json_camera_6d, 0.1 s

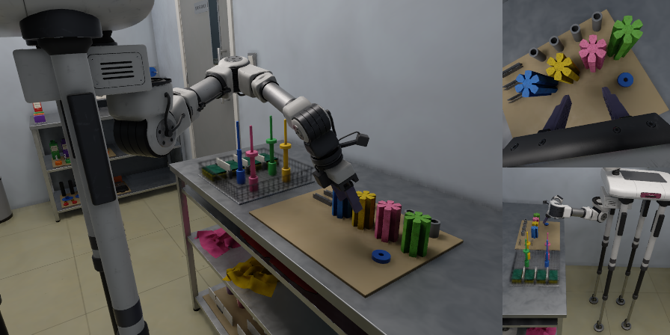R 234 80 819, 47 78 42, 28 32 -91, 58. Base. Camera 471, -5 -94 -33
{"arm": {"position": [0.234, 0.080, 0.819], "rotation": [0.835, -0.546, 0.068, 0.281, 0.317, -0.906], "gripper": 0.058}, "base": [0.000, 0.000, 0.000]}

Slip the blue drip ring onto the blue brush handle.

{"arm": {"position": [0.262, 0.113, 0.778], "rotation": [0.833, -0.549, 0.070, 0.281, 0.310, -0.908], "gripper": 0.058}, "base": [0.000, 0.000, 0.000]}
